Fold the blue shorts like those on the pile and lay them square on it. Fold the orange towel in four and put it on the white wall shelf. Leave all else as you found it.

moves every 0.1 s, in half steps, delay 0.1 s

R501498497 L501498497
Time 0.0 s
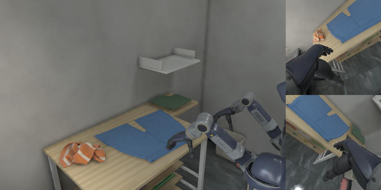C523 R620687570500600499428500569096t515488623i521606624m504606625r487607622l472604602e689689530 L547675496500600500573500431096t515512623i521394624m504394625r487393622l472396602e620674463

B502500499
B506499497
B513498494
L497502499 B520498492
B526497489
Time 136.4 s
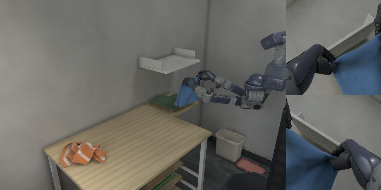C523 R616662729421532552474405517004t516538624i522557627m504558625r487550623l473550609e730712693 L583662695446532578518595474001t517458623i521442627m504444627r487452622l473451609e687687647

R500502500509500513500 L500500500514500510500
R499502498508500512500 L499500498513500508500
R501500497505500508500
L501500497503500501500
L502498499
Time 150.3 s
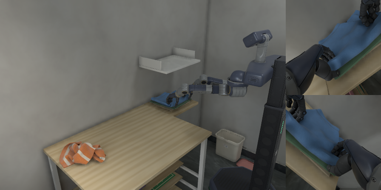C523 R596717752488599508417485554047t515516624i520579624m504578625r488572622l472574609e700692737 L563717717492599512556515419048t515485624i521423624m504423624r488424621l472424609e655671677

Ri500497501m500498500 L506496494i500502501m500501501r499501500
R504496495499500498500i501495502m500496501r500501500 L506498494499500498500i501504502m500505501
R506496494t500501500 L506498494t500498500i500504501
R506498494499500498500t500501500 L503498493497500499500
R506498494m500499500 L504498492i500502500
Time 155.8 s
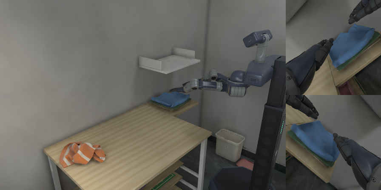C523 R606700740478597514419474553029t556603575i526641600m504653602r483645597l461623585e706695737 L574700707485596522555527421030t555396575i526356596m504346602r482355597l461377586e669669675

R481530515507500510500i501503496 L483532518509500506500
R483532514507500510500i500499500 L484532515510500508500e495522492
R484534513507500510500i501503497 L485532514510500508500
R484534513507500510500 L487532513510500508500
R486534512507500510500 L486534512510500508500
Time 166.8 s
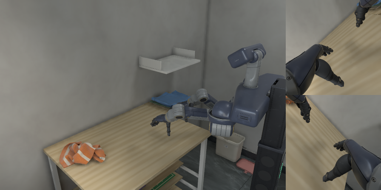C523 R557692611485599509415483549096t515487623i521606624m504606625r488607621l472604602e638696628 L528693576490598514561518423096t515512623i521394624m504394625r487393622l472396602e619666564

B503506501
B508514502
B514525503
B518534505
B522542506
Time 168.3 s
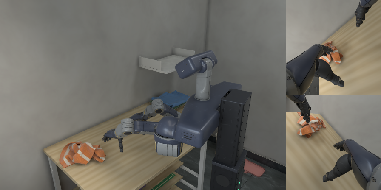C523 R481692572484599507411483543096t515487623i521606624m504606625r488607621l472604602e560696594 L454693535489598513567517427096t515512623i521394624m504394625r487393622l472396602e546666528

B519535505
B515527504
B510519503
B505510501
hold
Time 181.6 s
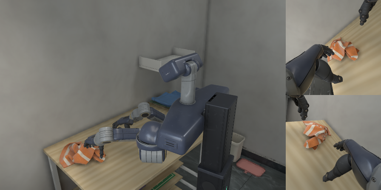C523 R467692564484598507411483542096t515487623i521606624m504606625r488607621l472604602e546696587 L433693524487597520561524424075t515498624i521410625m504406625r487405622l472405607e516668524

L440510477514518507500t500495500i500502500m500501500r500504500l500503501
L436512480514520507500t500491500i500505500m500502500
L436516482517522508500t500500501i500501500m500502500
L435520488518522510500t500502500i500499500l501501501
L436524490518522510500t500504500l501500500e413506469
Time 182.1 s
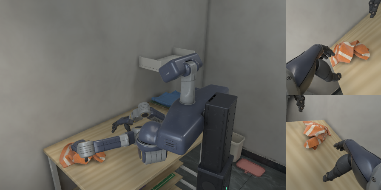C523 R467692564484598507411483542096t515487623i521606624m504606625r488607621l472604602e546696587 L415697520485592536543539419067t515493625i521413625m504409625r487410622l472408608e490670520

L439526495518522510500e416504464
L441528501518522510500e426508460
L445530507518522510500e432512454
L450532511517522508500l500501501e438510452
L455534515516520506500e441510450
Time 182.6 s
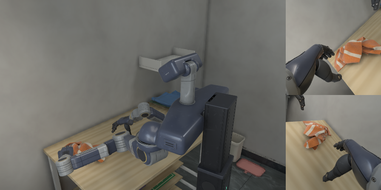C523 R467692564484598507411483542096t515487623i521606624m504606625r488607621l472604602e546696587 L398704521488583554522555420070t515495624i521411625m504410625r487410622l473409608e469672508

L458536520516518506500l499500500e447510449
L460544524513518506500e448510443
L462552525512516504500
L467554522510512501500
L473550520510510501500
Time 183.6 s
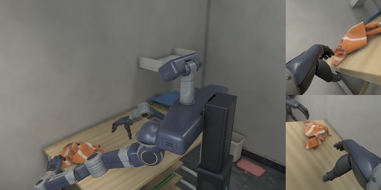C523 R467692564484598507411483542096t515487623i521606624m504606625r488607621l472604602e546696587 L382726532500570571500571430070t515495624i521411625m504410625r487410622l472409608e446676470

hold
hold
hold
hold
hold
hold
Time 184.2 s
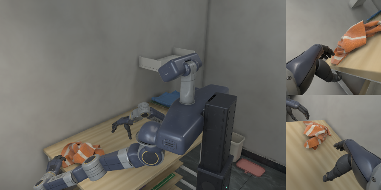C523 R467692564484598507411483542096t515487623i521606624m504606625r488607621l472604602e546696587 L382727532499571571500571429070t515495624i521411625m504410625r487410622l472409608e446676470

hold
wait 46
L505498504500496500500
L504500507497494499500
L508502509497492499500
L510502508497488499500
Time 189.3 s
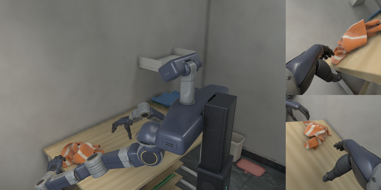C523 R467692564484599507411483542096t515487623i521606624m504606625r488607621l472604602e546696587 L382727533497571570503570429070t515495624i521411625m504410625r487410622l472409608e449677478

L510508508497488499500
L509510506496488501500
L507514503496486501500
L507514503497488499500
L506518501497494499500
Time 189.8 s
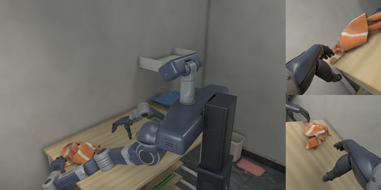C523 R467692564484598507411483542096t515487623i521606624m504606625r488607621l472604602e546696587 L383731534489574567512568427070t515495624i521411625m504410625r487410622l472409608e457679489

L502518499
L502512499
hold
hold
hold
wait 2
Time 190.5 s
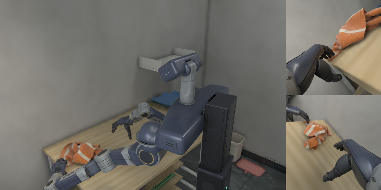C523 R467692564484598507411483542096t515487623i521606624m504606625r488607621l472604602e546696587 L383734534488574566513567427070t515495624i521411625m504410625r487410622l472409608e457680488

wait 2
L501496494
L500496488
L498498487
L498498487
L498498487
L498498487
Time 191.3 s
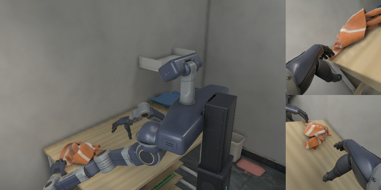C523 R467692564484598507411483542096t515487623i521606624m504606625r488607621l472604602e546696587 L382733532488574566513567427070t515495624i521411625m504410625r487410622l472409608e455681486

L498498487
L498498487
L498498487
L497498488
hold
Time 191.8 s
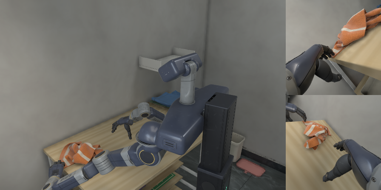C523 R467692564484598507411483542096t515487623i521606624m504606625r488607621l472604602e546696587 L381733528488574566513567427070t515495624i521411625m504410625r487410622l472409608e454681484

L501498497
hold
hold
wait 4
L504492502
L505486504
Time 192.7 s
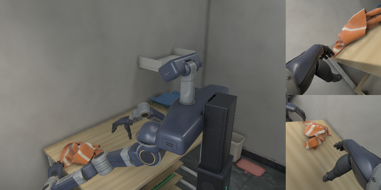C523 R467692564484598507411483542096t515487623i521606624m504606625r488607621l472604602e546696587 L381733528488574566513567427070t515495624i521411625m504410625r487410622l472409608e454680484

L504484507
L505488508
L506492513
L509496518
L509498521e506494513
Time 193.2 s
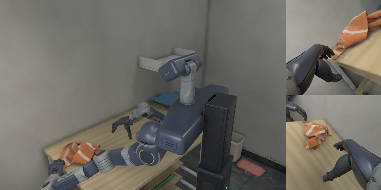C523 R467692564484598507411483542096t515487623i521606624m504606625r488607621l472604602e546696587 L382731530489574566513567427070t515495624i521411625m504410625r487410622l472409608e456680487

L510498522e504494514
L508498516e504496509
L505502508
L502506503
L503512501
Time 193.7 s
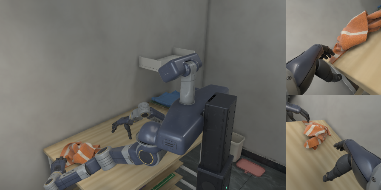C523 R467692564484598507411483542096t515487623i521606624m504606625r488607621l472604602e546696587 L383731535489574566513567427070t515495624i521411625m504410625r487410622l472409608e456679489

L502514499
L502514499
hold
L503502498500498500500
Lm499502500
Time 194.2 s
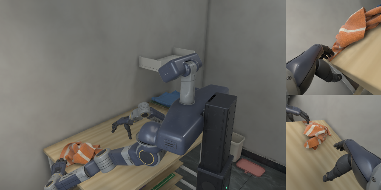C523 R467692564484598507411483542096t515487623i521606624m504606625r488607621l472604602e546696587 L383734535488574566513567427071t515495624i521410625m504409625r487410622l472409608e456680487

hold
hold
L501500497i499502501m500503500
L499500491
L497500485
L497500485i500503500m500504500
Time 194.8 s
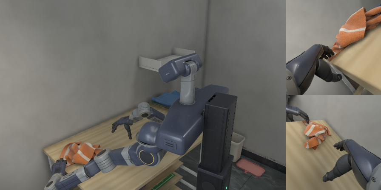C523 R467692564484598507411483542096t515487623i521606624m504606625r488607621l472604602e546696587 L383734534488574566513567427071t515495624i521409626m504409625r487410622l472409608e456680487

L497502485
L497502485i500504500
L497500485m500504500
L496500483
L496502483
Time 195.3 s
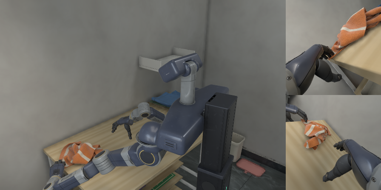C523 R467692564484598507411483542096t515487623i521606624m504606625r488607621l472604602e546696587 L382734530488574566513567427070t515495624i521410625m504410625r487410622l472409608e454680484

L497502485m500504500
L500502488i500504500
hold
hold
Li501504500
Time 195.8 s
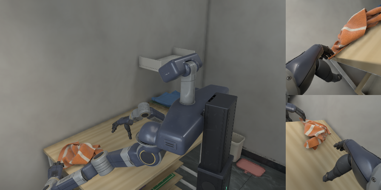C523 R467692564484598507411483542096t515487623i521606624m504606625r488607621l472604602e546696587 L381734528488574566513568427070t515495624i521410625m504411625r487410622l472409608e453681483

hold
hold
hold
hold
hold
Li500504501
Lm500502501
hold
Li499504500
Lm500501500
Lm500501499
hold
hold
Li500504500
hold
hold
hold
Lm500501500
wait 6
L502500499t500495500i500502500m500505500r500505500l501508501
L501496502i500501500
L502494503m500505500l500507501
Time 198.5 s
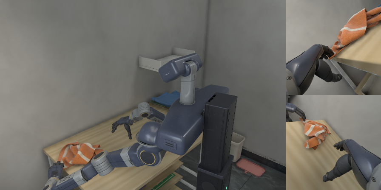C523 R467692564484598507411483542096t515487623i521606624m504606625r488607621l472604602e546696587 L381734528488574566513568427067t515493624i521411625m504412625r487412622l473413609e453680483

L502494503t500496500m500505500r500505500l500505500
L501494502t500496500m500505500r500505500l500505500
L501492502t500496500m500505500r500505500
L502492503t500496500m500505500r500505500l500504500
L501492504t500496500m500505500r500505500l500504500
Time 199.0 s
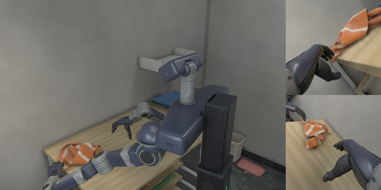C523 R467692564484598507411483542096t515487623i521606624m504606625r488607621l472604602e546696587 L380733529488574566513567427057t515487624i521411625m504419625r487420622l473421609e454680484

L501492504t500496500m500505500r500505500l500504500
L501492502t500496500m500505500r500505500l500504500
L502494503t500496500m500505500r500505500l500505500
L502494503t500496500m500505500r500506500
L502492503t500496500m500505500r500506500l500505500
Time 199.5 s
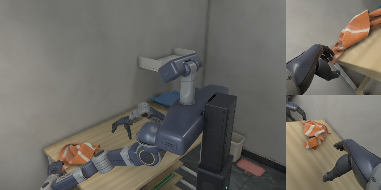C523 R467692564484598507411483542096t515487623i521606624m504606625r488607621l472604602e546696587 L380732530488574566513567427048t515482624i521411625m504427625r487427622l473428609e454679485

L501492502t500496500m500505500r500506500l500505500
L501492502t500496500m500505500r500506500l500505500
L501492502t500496500m500505500r500506500l500505500
L502492503t500496500m500505500r500506500l500505500
L502492503t500496500m500505500r500506500l500505500
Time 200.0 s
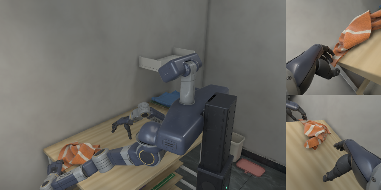C523 R467692564484598507411483542096t515487623i521606624m504606625r488607621l472604602e546696587 L380730531488574566513567427038t515476625i521411625m504434625r487437622l472435609e454679486

L502492503t500496500m500505500r500506500l500505500
L501492502t500495500m500505500r500506500l500505500
L501492502t500495500m500505500r500506500l500505500
L502494503t500495500m500506500r500506500l500506500
L501494504t499495500m500506500r500506500l500506500
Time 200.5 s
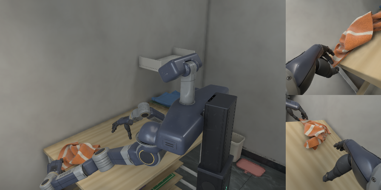C523 R467692564484598507411483542096t515487623i521606624m504606625r488607621l472604602e546696587 L379728531488574566513567427028t516469625i521411625m504442626r487446622l472443609e454678487

L499492503t499495500m500506500r500506499l500506500
L503494501t500495500m500506500l501505500
Lt500495500m500506500
Lt500495499m500506499
Lt500494500
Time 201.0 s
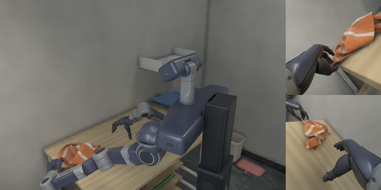C523 R467692564484598507411483542096t515487623i521606624m504606625r488607621l472604602e546696587 L379727532488574566513567427018t515463625i521411625m504450627r487452621l473451610e454678488

Lt500493499
hold
Lt500493499i500501500m500503498r500496501l499498500
L502498499t501481493i500509500m501507496r500486500l500485500
Lt504467483i500518499m501512493
Lt505458474i500523497m502516491l500489500
Lt503466478i500518497r500498500l500498500
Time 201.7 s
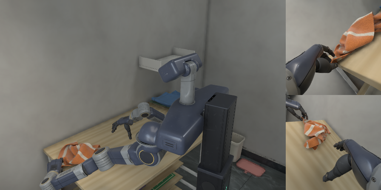C523 R467692564484598507411483542096t515487623i521606624m504606625r488607621l472604602e546696587 L379728532488574566513567427000t519443619i521424625m503454625r487440621l473438610e454678487

Lt500482489m502508496r500501500l500502500
Lt500484491i499514498
Lr500501500
Lt499485490r500501500
Lt500485490i500517497l500501500
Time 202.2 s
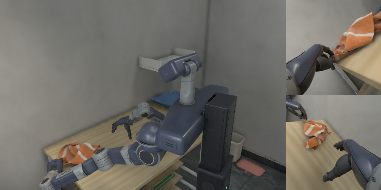C523 R467692564484598507411483542096t515487623i521606624m504606625r488607621l472604602e546696587 L379728532488574566513567427000t520433615i520423625m505464619r487440621l472439610e454678487

Lm500499500r500501500
hold
hold
hold
hold
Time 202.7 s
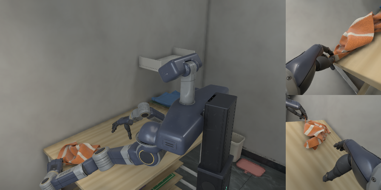C523 R467692564484598507411483542096t515487623i521606624m504606625r488607621l472604602e546696587 L379728532488574566513567427000t520432615i520422625m505463619r487441621l472440610e454678487

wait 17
L504488499
L506478501
L507468503
L509464503
L509462503e506482524
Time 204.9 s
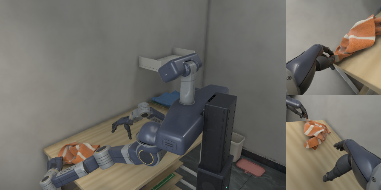C523 R467692564484598507411483542096t515487623i521606624m504606625r488607621l472604602e546696587 L380723532488574566513567427000t520432615i520422625m505463619r487441621l472440609e456676492

L512460504
L512458504
L513458506
L514460507
L514462507
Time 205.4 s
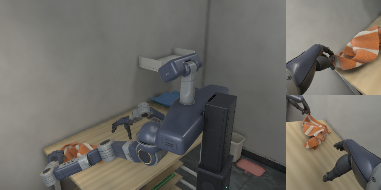C523 R467692564484598507411483542096t515487623i521606624m504606625r488607621l472604602e546696587 L383712534488574566513567427000t520432615i520422625m505463619r487441621l472440610e460672499

L514462507
L513466508
L512472507
L511476505
hold
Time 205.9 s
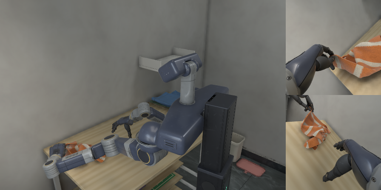C523 R467692564484598507411483542096t515487623i521606624m504606625r488607621l472604602e546696587 L386704536488574566513567427000t520432615i520422625m505463619r487441621l472440610e463669504

L504494499
hold
hold
L502500499
hold
hold
L502498499
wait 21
R502496499 L502494499e494490499
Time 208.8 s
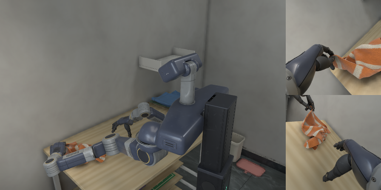C523 R467692564484598507411483542096t515487623i521606624m504606625r488607621l472604602e546696587 L386702536488574566513567427000t520432615i520422625m505463619r487441621l472440610e463669504

R502486499e500486500 L502484499e494480499
R502472499e500472500 L502472499e496472498
R502460499e500462500 L503460498e499464498
R502450499e497454502 L503450498e499456498
R502446499e492450503 L503446501e497452499
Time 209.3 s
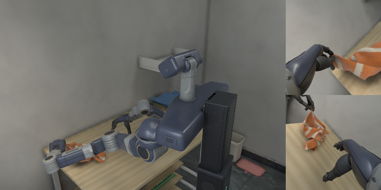C523 R467685564484598507411483542096t515487623i521606624m504606625r488607621l472604602e545688587 L386696536488574566513567427000t520432615i520422625m505463619r487441621l472440610e463661505

R502452499e497454502 L503450501e497454499
R502454499e498456501 L502454499e497458499
R502456499e500458500 L502456499e498458497
R502458499e502458499 L502456499e498458497
R503456498e500458500 L502456499e498458497
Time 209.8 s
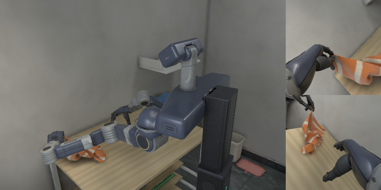C523 R467672564484598507411483542096t515487623i521606624m504606625r488607621l472604602e544676587 L386683536488574566513567427000t520432615i520422625m505463619r487441621l472440610e463648505

R503458498e500458500 L502456499e496458498
R502458499e500458500 L502456499e496458498
R503460501e502460499 L502458499e498460497
R502460499e502460499 L503460498e498460497
R502460499e502460499 L503460498e498460497
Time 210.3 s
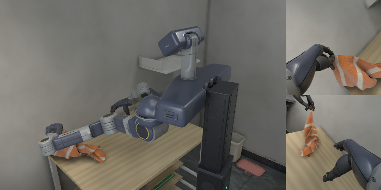C523 R467661564484599507411483542096t515487623i521606624m504606625r488607621l472604602e545664587 L386671536488574566513567427000t520432615i520422625m505463619r487441621l472440610e463637505

R502464499e506462498 L502464499e497462495
R502476499e508472497 L503476501e497470495
hold
hold
hold
